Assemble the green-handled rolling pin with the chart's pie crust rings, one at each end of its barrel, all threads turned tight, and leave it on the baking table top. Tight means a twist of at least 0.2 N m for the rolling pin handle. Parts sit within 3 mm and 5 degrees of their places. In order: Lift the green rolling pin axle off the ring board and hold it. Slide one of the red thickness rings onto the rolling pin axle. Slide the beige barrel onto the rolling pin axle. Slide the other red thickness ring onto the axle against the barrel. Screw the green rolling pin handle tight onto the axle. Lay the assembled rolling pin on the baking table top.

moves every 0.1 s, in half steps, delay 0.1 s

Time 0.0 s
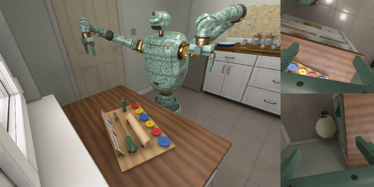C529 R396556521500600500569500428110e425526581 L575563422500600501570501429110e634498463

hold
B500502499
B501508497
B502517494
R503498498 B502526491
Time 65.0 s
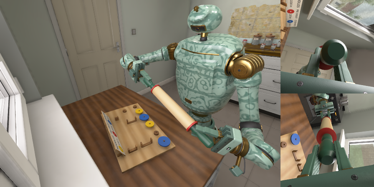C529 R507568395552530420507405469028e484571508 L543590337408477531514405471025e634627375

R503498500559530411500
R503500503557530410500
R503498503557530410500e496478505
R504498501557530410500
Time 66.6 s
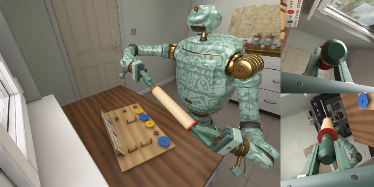C529 R507568395552531420502593537028e482549511 L543590337407478531514405472025e634627375

R504498501554530410500e504464495
R504498501556532411500
R503498500556530411500
R503500500556530411500
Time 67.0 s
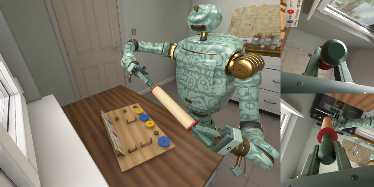C529 R508568395552531420564549560028e483540510 L544590337408478531514405472025e634626375

R503498500556532411500
R504498501556532411500
R503498500556532411500
R503500500556532411500
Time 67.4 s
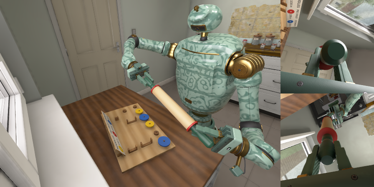C529 R508568395552530420585474545028e485533509 L544590337408478531513405472025e634626375

R503500500556530411500
R503498500556532411500
R504498498556532411500
R504498498556532411500
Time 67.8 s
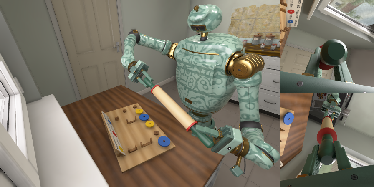C529 R507568395552530420553416503028e487525506 L543590337408478531513405472025e634626375

R504500498556532411500
R503498500542524431500
R503498500520512465500
hold
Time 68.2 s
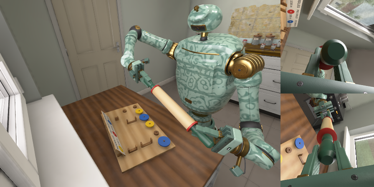C529 R507568395552530420500407465028e490518502 L544590337408478531513405472025e634626375

hold
R503498500497498500515
hold
hold
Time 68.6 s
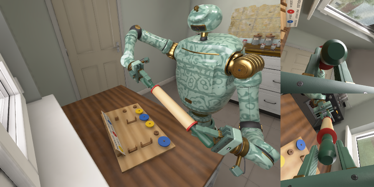C529 R507568395552530420498407464043e490517501 L543590337408477531514405471025e634626375

R502500501
R502500501495498506500
R502500501476486537500
R502498501455474569500
